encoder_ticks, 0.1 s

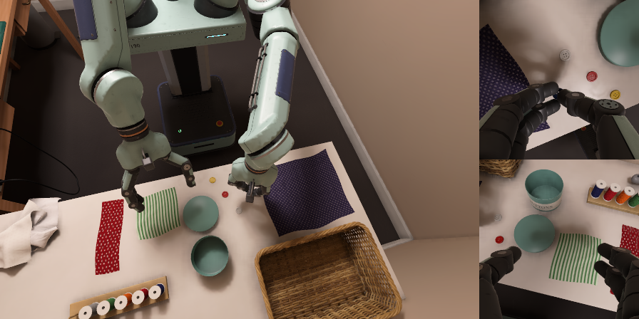R joints -39 56 -50 93 50 24 34, 778 -141 113, 52 6 -85, 18 -98 4, 117, tips 0 -71 177, 15 69 178, -15 69 178. L joints 1 81 49 31 144 -101 -56, 807 89 55, 4 -3 -100, -38 -92 1, 0, tips 0 9 176, 15 -10 177, -15 -9 178. Torso joints 542. Camera 962 -22 691, -36 16 -92, 26 96 7
1600,2686,1481,3103,2621,2326,2435,117,0,-71,177,15,69,178,-15,69,178,2057,2972,2605,2400,3685,899,1408,0,0,9,176,15,-10,177,-15,-9,178,542

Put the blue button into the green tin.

1600,2686,1482,3104,2621,2326,2435,117,0,-71,177,15,69,178,-15,69,178,2056,2972,2605,2399,3686,899,1408,0,0,6,174,15,-8,176,-15,-6,176,542
